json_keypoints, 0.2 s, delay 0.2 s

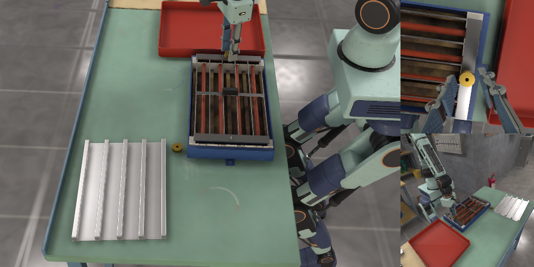R 379 -106 80, 1 0 -100, 39 -92 0, 38. Base. Camera 476 982 941, -2 -66 -75, -100 -2 4
{"arm": {"points": [378.5, -106.0, 199.8, 368.0, -79.0, 79.8, 390.6, -132.4, 79.8]}, "base": [0.0, 0.0, 0.000]}

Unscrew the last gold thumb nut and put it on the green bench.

{"arm": {"points": [379.3, -106.1, 199.6, 394.9, -81.1, 79.7, 364.3, -130.4, 79.4]}, "base": [-0.1, 0.1, 0.000]}
